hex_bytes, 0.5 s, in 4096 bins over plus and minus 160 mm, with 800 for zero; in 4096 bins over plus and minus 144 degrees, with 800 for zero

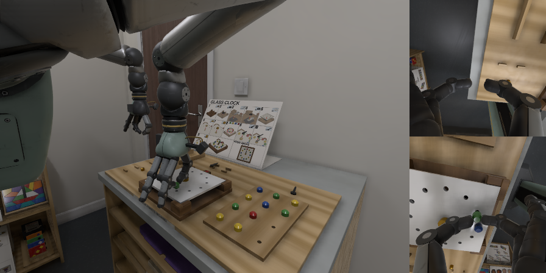R -75 237 470, -1 100 0, -49 0 -87, 11, tips 0 -16 129, 23 82 142, 0 13 130, -23 92 138. L -272 177 827, 0 100 -1, 75 -1 -66, 18, tips 0 19 129, 23 -103 129, 0 -17 130, -23 -102 129. Base. Camera 303, 0 22 98, 100 0 0

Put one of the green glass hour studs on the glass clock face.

80880A83A800800800FFF800800800800800800800800800800800800800800800800800800DBB800800800800800800800800800800800800800800800
